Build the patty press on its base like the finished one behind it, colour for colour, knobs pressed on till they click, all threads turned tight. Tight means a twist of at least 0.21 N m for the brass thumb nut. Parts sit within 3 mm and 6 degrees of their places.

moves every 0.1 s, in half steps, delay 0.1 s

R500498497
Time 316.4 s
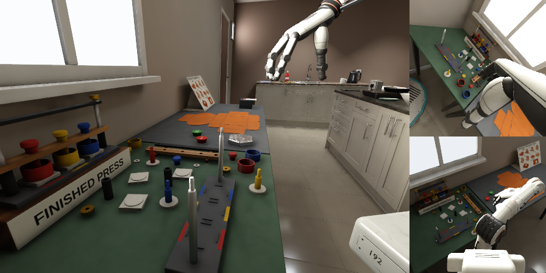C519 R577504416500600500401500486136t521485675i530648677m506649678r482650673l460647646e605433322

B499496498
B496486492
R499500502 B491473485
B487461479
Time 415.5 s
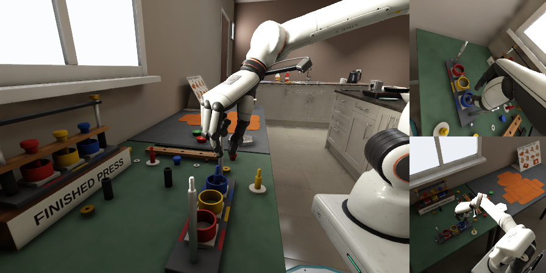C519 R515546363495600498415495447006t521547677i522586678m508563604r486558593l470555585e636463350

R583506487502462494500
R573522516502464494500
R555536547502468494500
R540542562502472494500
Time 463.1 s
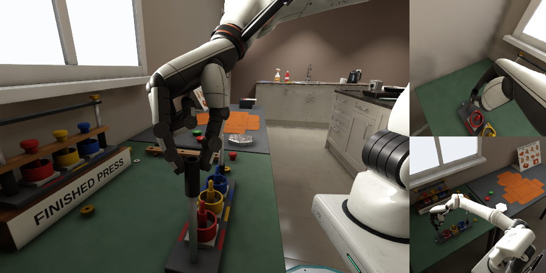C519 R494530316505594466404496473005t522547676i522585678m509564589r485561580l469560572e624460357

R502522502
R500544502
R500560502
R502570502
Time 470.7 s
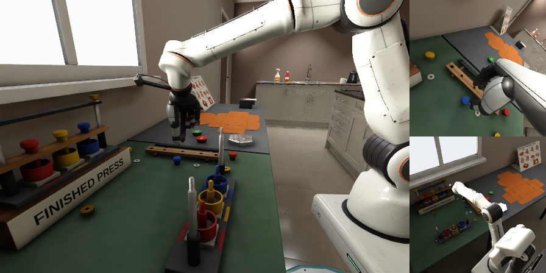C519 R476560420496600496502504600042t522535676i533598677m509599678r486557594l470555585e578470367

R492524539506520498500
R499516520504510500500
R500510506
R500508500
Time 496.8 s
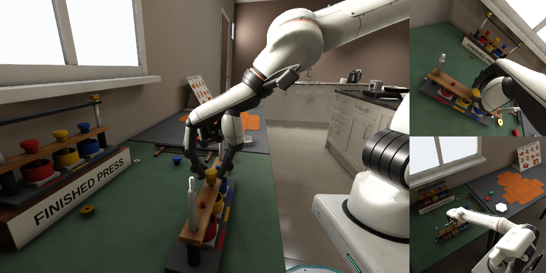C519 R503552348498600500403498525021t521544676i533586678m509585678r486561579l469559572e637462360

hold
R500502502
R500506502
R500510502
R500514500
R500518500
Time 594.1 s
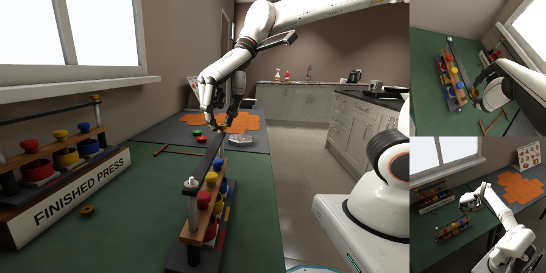C519 R512533381499600501410500457013t509543676i535592677m509563599r486559588l469558580e630461350

Rt499510499i502491499
Rt506510499i495491498
Rt508509499i494491498
Rt507504500i495495499
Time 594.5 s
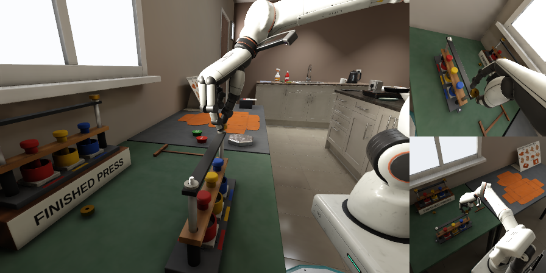C519 R512533381499600501410500457000t503553676i540582676m509563599r486559588l469558580e630461350

Rt508503500i496496499
Rt509502499i494497498
Rt511502499i493498498
Rt513503499i492498498
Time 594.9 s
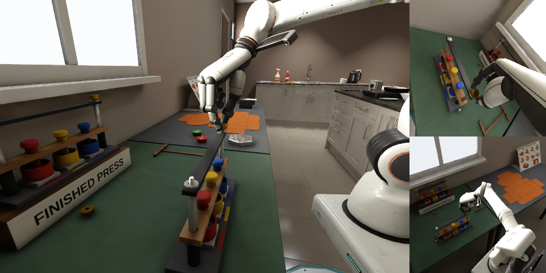C519 R512533381499600501410500457002t506551676i535584677m509563599r486559588l469558580e630461350

Rt514504498i492497498
Rt514506498i492495498
Rt513508498i494494498
R502500500
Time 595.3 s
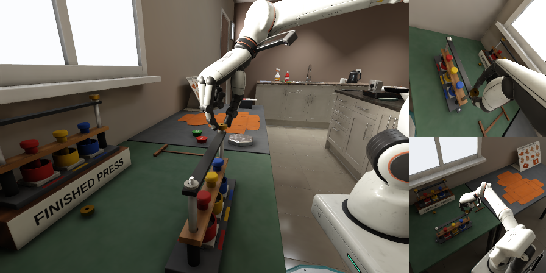C519 R511534381499600501410500457010t517544677i525589677m509563599r486559588l469558580e630461350

Rt505499499i498503500
Rt503496499i499506500
Rt501495500
R500500498t493498500i507503500
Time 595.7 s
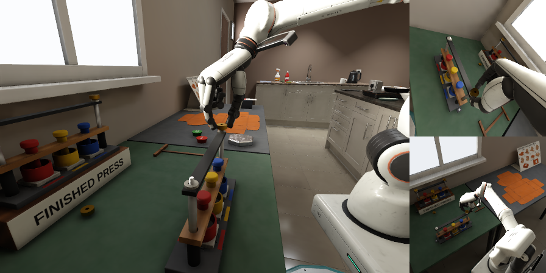C519 R512534381499600501410500457015t523542676i522593677m510563599r486559588l469558580e630461350

Rt484503500i515497500
Rt480509500i519492500
Rt485510500i513490500
Rt495510500i505491499
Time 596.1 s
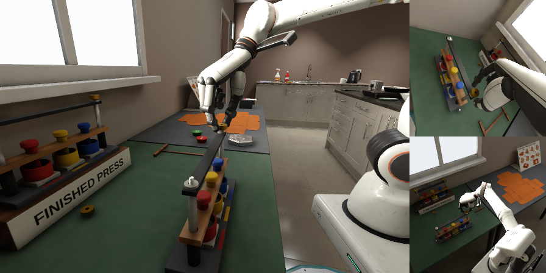C519 R511534381500600501410500457013t508543676i536592677m509563599r486559588l469558580e630461350

Rt503510499i497491498
Rt507510499i494491498
Rt508505500i495494499
Rt508503500i496495499
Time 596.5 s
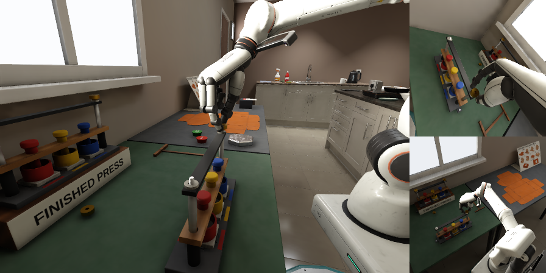C519 R511534381500600501410500457000t504554676i539583677m509563599r486559588l469558580e630461350

Rt509503499i495496498
Rt510503499i493496498
Rt511503498i492496497
Rt512504498i491496497
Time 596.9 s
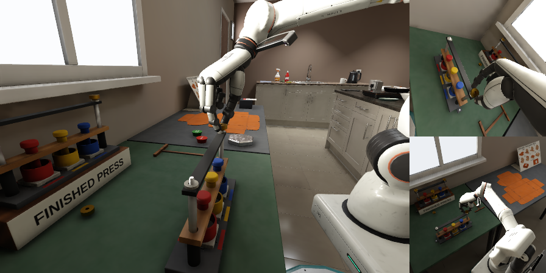C519 R511534381499600501410500457004t508549677i534586677m509563599r486559588l469558580e630461350

Rt513505497i492495497
R502498500t512507498i493494498
Rt510508498
Rt505499500i497502500
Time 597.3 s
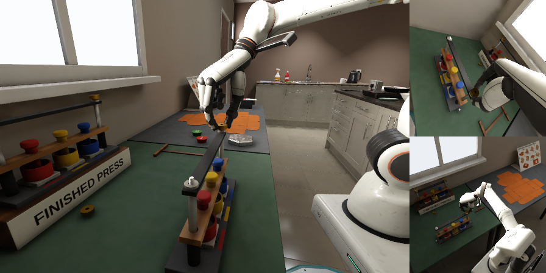C519 R511534381499600501410500457010t519545676i523589677m509563599r486559588l469558580e630461350

Rt503496500i498505500
Rt503495500i499506500
Rt496497500i503504500
Rt487501500i512500500
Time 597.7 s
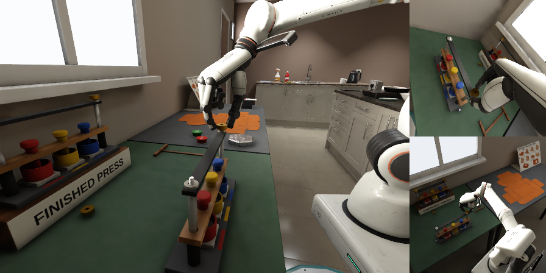C519 R512534381499600501410500457016t523541676i522594677m510563599r486559588l469558580e630461350

Rt481507500i518494500
Rt482510500i517491500
Rt491510500i509490500
Rt500510499i500491499
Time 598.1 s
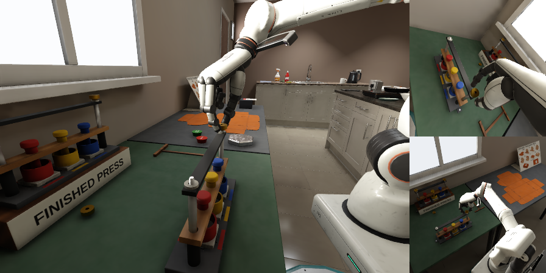C519 R512534381499600501410500457007t502547677i541588677m509563599r486559588l469558580e630461350

Rt507510499i495490498
Rt508506499i494493498
Rt507503500
Rt508502499i495496498
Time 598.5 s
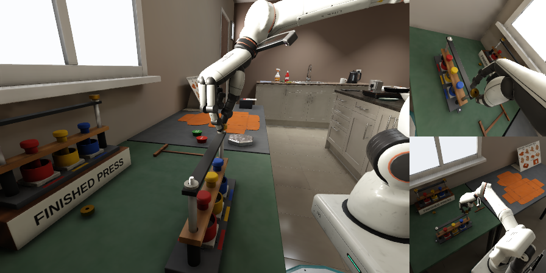C519 R512534381500600501410500457000t504554676i539582677m509563599r486559588l469558580e630461350

Rt509502499i494497498
Rt512502499i493498498
Rt513503499i492497498
Rt514505498i492496498
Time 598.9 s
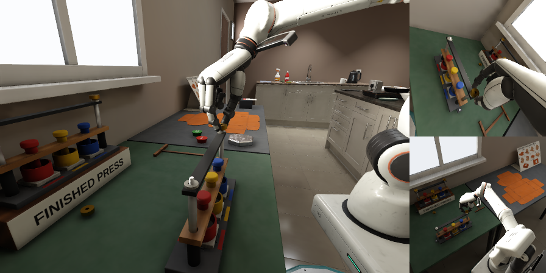C519 R511534381499600501410500457005t509548676i533586677m509563599r486559588l469558580e630461350

Rt513506498i492495498
Rt512508497i494494498
Rt507500500i496501500
Rt505498499i498504500
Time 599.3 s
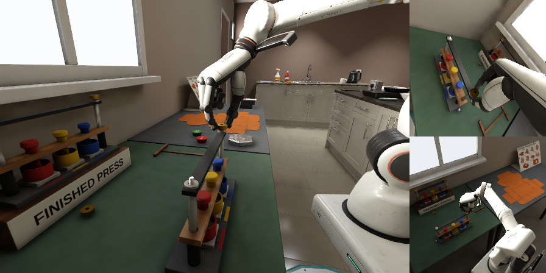C519 R511534381499600501410500457010t520544676i523589677m509563599r486559588l469558580e630461350

Rt503496500i499506500
R502500498t500497500i501504500
Rt490499500i508501500
Rt483504500i516496500
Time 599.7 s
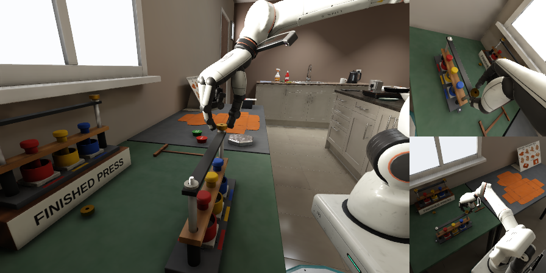C519 R512534381499600501410500457017t523541676i522594677m510563599r486559588l469558580e630461350

Rt480509500i518492500
Rt487510500i512491500
Rt497510499i503491499
Rt505510499i496490498
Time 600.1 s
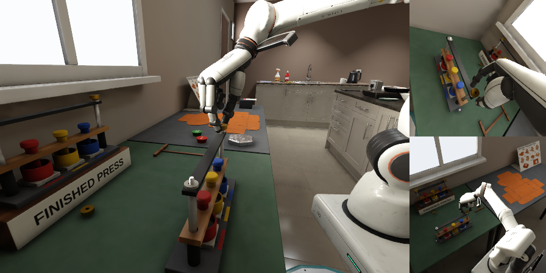C519 R512534381499600501410500457004t501549677i542586677m509563599r486559588l469558580e630461350

Rt508509499i495491498
Rt508505500i496494499
Rt508504500i496495499
Rt509503500i494496498
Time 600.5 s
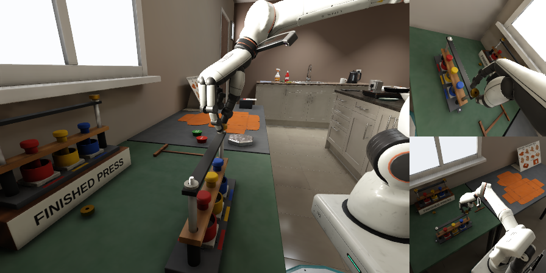C519 R512534381499600501410500457000t504553676i539583677m509563599r486559588l469558580e630461350

Rt511502499i493496498
Rt512503498i491496497
Rt513504497i491496497
Rt512506497i491495497
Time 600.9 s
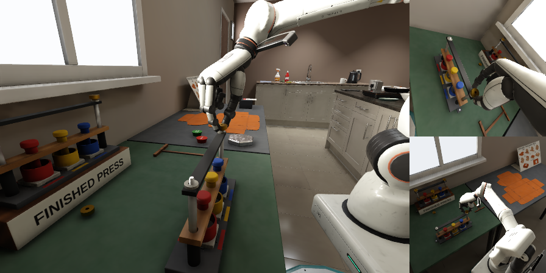C519 R511534381499600501410500457005t510548677i533587678m509563599r486559588l469558580e630461350

Rt511507498i493494498
Rt509508498
Rt505498500i498502500
Rt503495500i499505500
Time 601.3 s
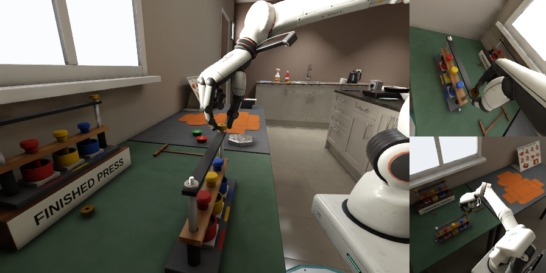C519 R512534381499600501410500457010t521545676i522589677m510563599r486559588l469558580e630461350

Rt501495500i499506500
Rt494497500i505504500
Rt485502500i513499500
Rt480508500i518493500
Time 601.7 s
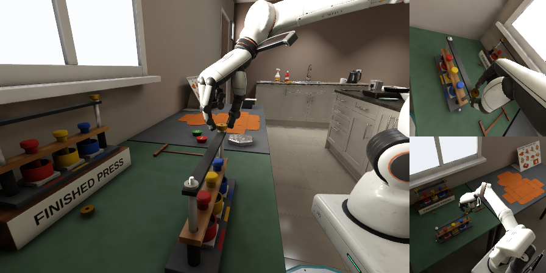C519 R512534381499600501410500457018t522540676i522595677m510563599r486559588l469558580e630461350

Rt483510500i516490500
Rt493510499i507491499
Rt503510499i499491498
Rt508510499i495491498
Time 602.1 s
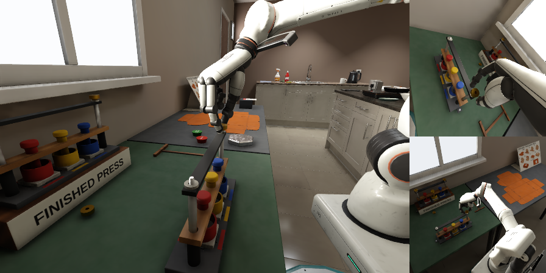C519 R512534381499600501410500457002t501551676i542584676m509563599r486559588l469558580e630461350

Rt508506500i495493499
Rt507504500i496495499
Rt508503500i495497499
Rt510502499i494497498
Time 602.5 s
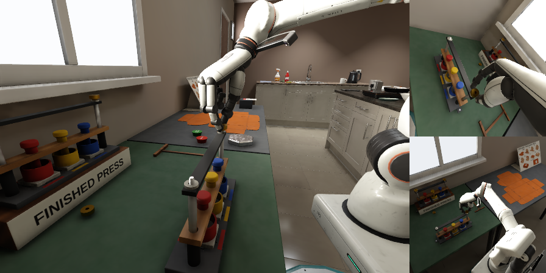C519 R512534381499600501410500457000t505553676i538582677m509563599r486559588l469558580e630461350

Rt512502499i493498498
Rt513503498i491497498
Rt514505498i491496498
Rt513507498i492495498
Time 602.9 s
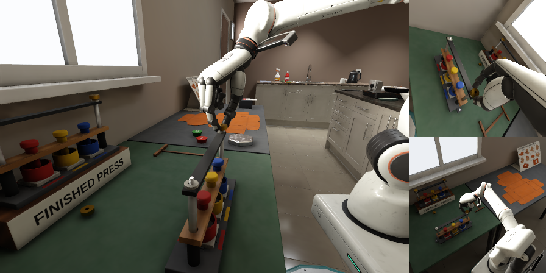C519 R512534381499600501410500457008t512546676i529588677m509563599r486559588l469558580e630461350

Rt511508498
Rt507500499i497502500
Rt504497499i498504500
Rt504496499i499505500
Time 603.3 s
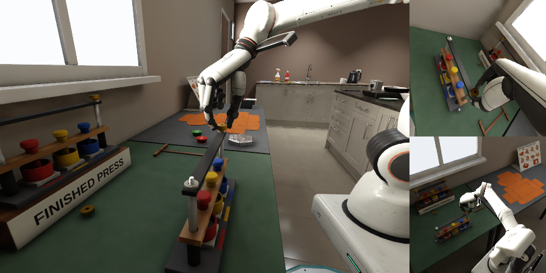C519 R511534381499600501410500457012t521543676i522590677m509563599r486559588l469558580e630461350

Rt498497500i502504500
R500500500t489500500i510501500
Rt481505500i517495500
Rt481510500i518491500
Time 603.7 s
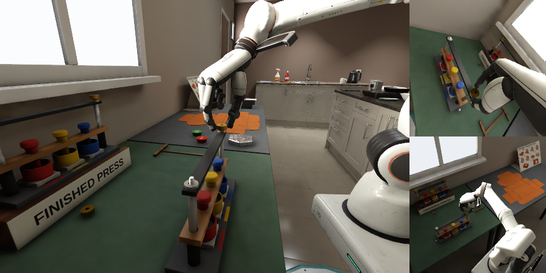C519 R512534381500600501410500457017t516541676i528594677m509563599r486559588l469558580e630461350

Rt489510500i510490500
Rt499510500i501491499
Rt506510499i495491498
Rt508509499i495491498
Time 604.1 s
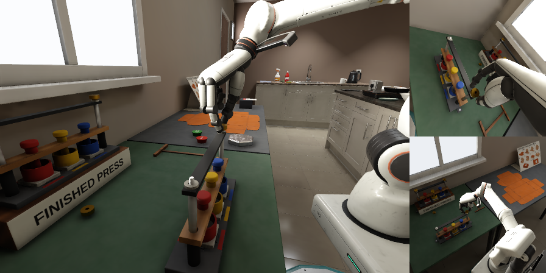C519 R512534381500600501410500457000t503552676i541583677m509563599r486559588l469558580e630461350

Rt508504500i496494499
Rt508503500i495495498
Rt510502499i494496497
Rt511503498i493497497
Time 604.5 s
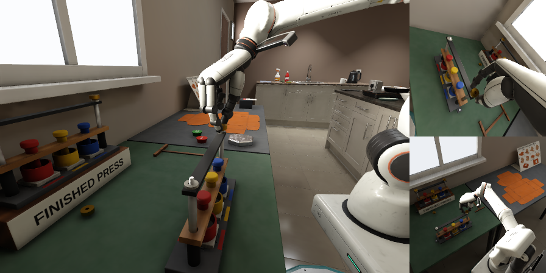C519 R511534381499600501410500457001t506552677i538584677m509563599r486559588l469558580e630461350

Rt512503498i492496497
Rt513504498i491495498
Rt512506498i491494498
Rt511507498i493494498
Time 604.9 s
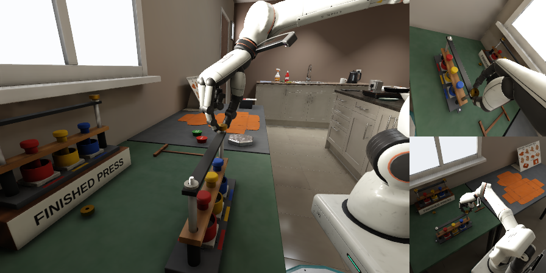C519 R511534381499600501410500457008t515546676i528589677m509563599r486559588l469558580e630461350

Rt509508498i497493498
Rt504498500i498503500
Rt503495500i499506500
Rt500495500i500506500
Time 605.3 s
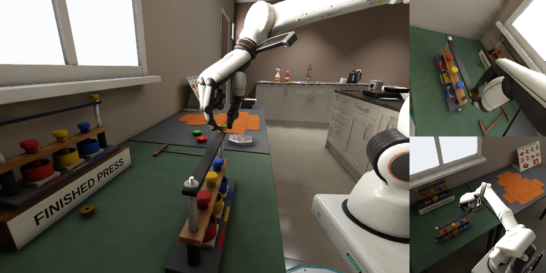C519 R511534381500600501410500457012t522543676i522590677m510563599r486559588l469558580e630461350

Rt493498500i507503500
Rt484503500i515497500
Rt480509500i518492500
Rt485510500i513490500
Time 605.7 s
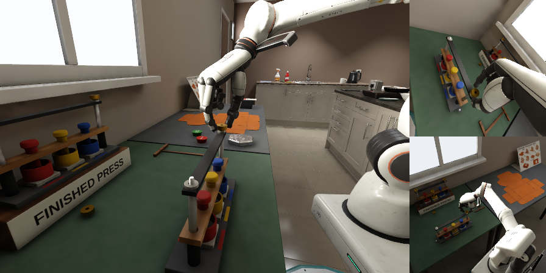C519 R512534381499600501410500457015t512542677i533593677m509563599r486559588l469558580e630461350

Rt495510499i505491499
Rt504510499i498491499
Rt508510499i495491498
Rt507505500i495494499
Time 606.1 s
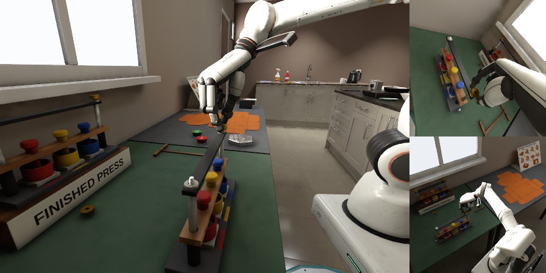C519 R512534381499600501410500457000t504553676i540582676m509563599r486559588l469558580e630461350

Rt507503500i495496499
Rt509503499i495497498
Rt510502499i494497498
Rt512503498i493497497
